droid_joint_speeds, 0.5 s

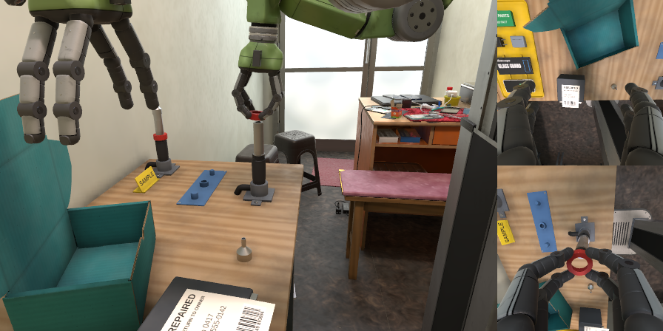R joints -17 -58 82 84 132 130 -30, 356 -118 212, 10 0 -100, -100 1 -10, 16, tips 19 -16 145, 18 15 145, -18 15 145, -18 -16 145. L joints 17 -30 95 54 75 -165 149, 435 304 302, 0 0 -100, 0 -100 0, 126, tips 18 74 147, 18 -74 147, -18 -74 147, -18 74 147. Torso joints 840. Base. Camera 197 620 374, 23 -91 -36, -97 -23 -3

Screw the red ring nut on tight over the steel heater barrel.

[0.06, -0.02, -0.08, 0.06, 0.07, -0.11, 0.00, 0.99, 0.000, 0.000, 0.000, 0.000, 0.000, 0.000, 0.000, 0.000, 0.000, 0.000, 0.000, 0.000, 0.00, 0.00, 0.00, 0.00, 0.00, 0.00, 0.00, 0.00, 0.000, 0.000, 0.000, 0.000, 0.000, 0.000, 0.000, 0.000, 0.000, 0.000, 0.000, 0.000, 0.000, 0.000, 0.000, 0.000]
